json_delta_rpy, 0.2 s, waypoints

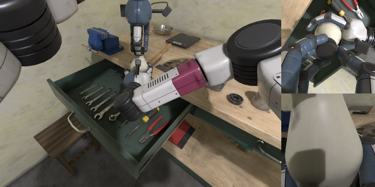R 722 -34 967, 98 -20 -6, -20 -98 -1, 12, tips 0 -20 142, 23 10 143, 0 10 144, -23 9 143. L 680 -25 1075, 0 0 -100, -99 15 0, 30, tips 0 22 144, 23 -10 146, 0 -26 147, -23 0 144. Camera 216 -5 1282, 74 -4 -67, -6 -100 0

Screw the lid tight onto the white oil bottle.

{"right": {"position": {"x": -0.5, "y": 0.4, "z": 1.0}, "rotation": {"roll": -0.1, "pitch": 0.0, "yaw": 0.6}, "grip": 0.00, "thumb": {"thumb_x": 0.0, "thumb_y": 18.8, "thumb_z": -7.8}, "index": {"index_x": 0.0, "index_y": -5.4, "index_z": -1.3}, "middle": {"middle_x": 0.0, "middle_y": -5.5, "middle_z": -1.4}, "ring": {"ring_x": 0.0, "ring_y": -5.9, "ring_z": -1.8}}, "left": {"position": {"x": -0.9, "y": 0.0, "z": 2.0}, "rotation": {"roll": -0.1, "pitch": 0.0, "yaw": -0.7}, "grip": 0.14, "thumb": {"thumb_x": 0.0, "thumb_y": -2.0, "thumb_z": -0.5}, "index": {"index_x": 0.0, "index_y": 1.0, "index_z": -0.5}, "middle": {"middle_x": 0.0, "middle_y": 2.0, "middle_z": -0.5}, "ring": {"ring_x": 0.0, "ring_y": -1.0, "ring_z": 0.5}}}
